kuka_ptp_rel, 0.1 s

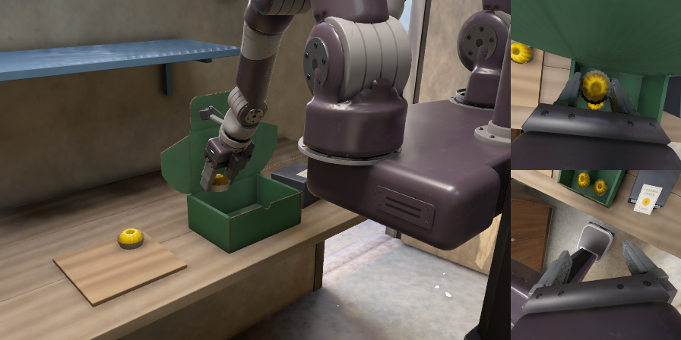R joints 8 4 11 136 34 33 109, 322 -157 324, 6 30 -95, 56 -80 -22, 94. L joints -19 22 76 53 95 -9 101, 518 71 122, 48 0 -88, -1 -100 -1, 52. Torso joints 830. Base. Camera -309 658 538, 71 -60 -36, -64 -76 0

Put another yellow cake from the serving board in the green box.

L: PTP_REL {A1 -2.82, A2 2.90, A3 -3.07, A4 -0.43, A5 1.60, A6 -1.18, A7 0.14}
L: GRIP(51.6)
